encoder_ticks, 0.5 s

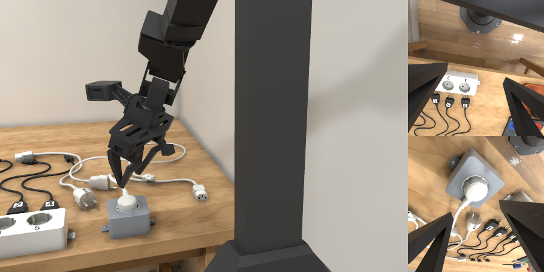R joints 5 7 114 23 48 -68, 450 -375 104, 19 31 -93, -86 51 0, 55. L joints 64 39 38 2 104 65, 285 -3 219, -3 0 -100, -1 100 0, 66. Camera -122 -383 369, 92 -20 -33, -20 -98 2
2107,2131,3344,2307,2596,1277,55,2775,2495,2475,2067,3235,2783,66

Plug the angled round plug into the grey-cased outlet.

2086,2091,3326,2292,2660,1286,66,2775,2495,2475,2067,3235,2783,66
